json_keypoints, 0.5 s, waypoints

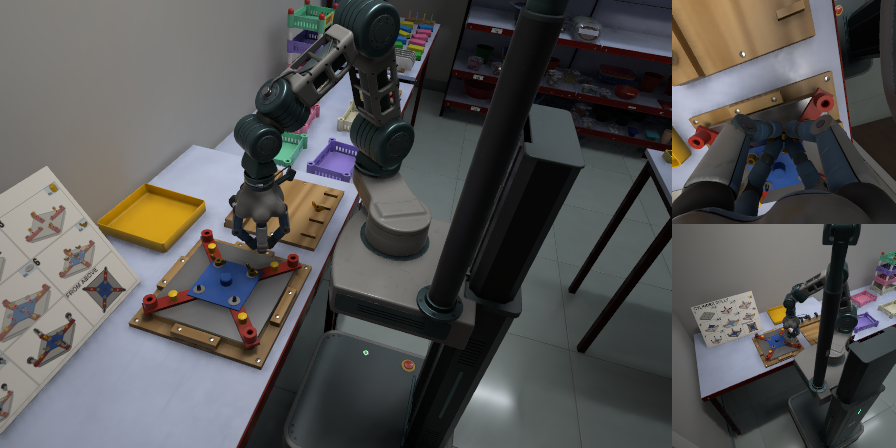R 338 106 83, 0 0 -100, -44 90 0, 12, tips 0 -16 157, 15 0 157, 0 15 157, -15 0 157. Base. Camera 23 777 754, 17 -75 -63, -95 -29 9
{"arm": {"points": [338.9, 106.7, 203.4, 345.4, 92.1, 83.4, 331.3, 120.5, 83.4], "thumb": [0.0, -15.9, 156.8], "index": [15.3, 0.0, 157.0], "middle": [0.0, 14.8, 156.6], "ring": [-15.5, 0.0, 156.7]}, "base": [0.0, 0.0, 0.000]}

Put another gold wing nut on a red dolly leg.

{"arm": {"points": [339.3, 231.1, 201.8, 345.4, 223.2, 81.8, 333.5, 239.3, 81.8], "thumb": [0.0, -8.6, 153.3], "index": [4.3, 0.0, 150.8], "middle": [0.0, 4.1, 150.9], "ring": [-4.0, 0.0, 150.9]}}
